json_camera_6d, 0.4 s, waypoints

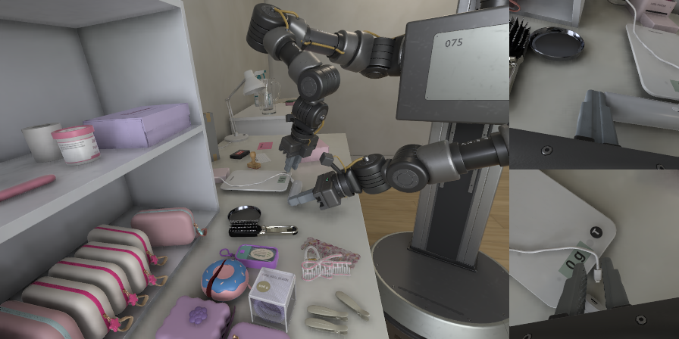R 119 -9 812, -14 72 68, 83 -29 47, 19. L 107 84 678, -81 36 47, 33 -39 86, 0. Camera 368, -10 -92 -38
{"right": {"position": [0.119, -0.009, 0.812], "rotation": [-0.534, -0.635, 0.558, 0.834, -0.286, 0.472], "gripper": 0.019}, "left": {"position": [0.107, 0.084, 0.678], "rotation": [-0.489, -0.850, -0.196, 0.326, -0.386, 0.863], "gripper": 0.000}}

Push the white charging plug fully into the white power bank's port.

{"right": {"position": [0.115, 0.001, 0.831], "rotation": [-0.627, -0.435, 0.646, 0.778, -0.313, 0.545], "gripper": 0.016}, "left": {"position": [0.107, 0.084, 0.678], "rotation": [-0.489, -0.850, -0.196, 0.326, -0.386, 0.863], "gripper": 0.000}}
